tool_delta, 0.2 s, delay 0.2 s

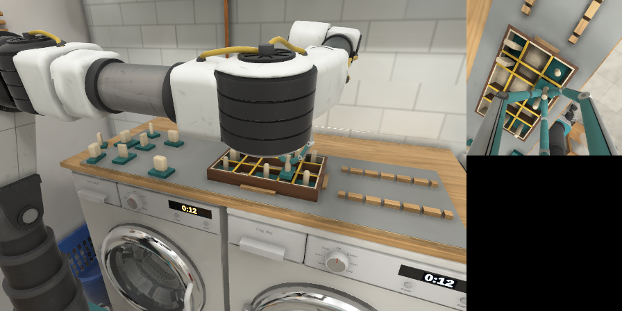R 143 322 664, -4 99 13, -37 10 -92, 11, tips 0 -11 198, 11 7 199, -10 6 199. Base. Camera 427, -1 43 90, 100 2 0

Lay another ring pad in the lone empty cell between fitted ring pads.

R501501509499500499489t500510497i486491494m514492495
